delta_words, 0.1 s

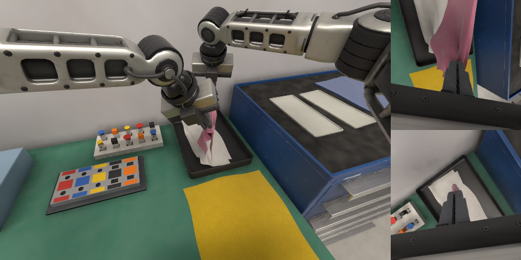R 51 272 542, 4 92 39, 100 0 -9, 2. L 28 274 351, 40 85 33, 91 -40 -9, 2. Base. Head -20 40. Camera 466, 0 64 77, 100 0 0

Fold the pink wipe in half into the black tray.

R right 6 down 3 away 19 ccw 5 close 2 L right 24 down 3 away 18 ccw 5 tipright 3 close 2 B500500500
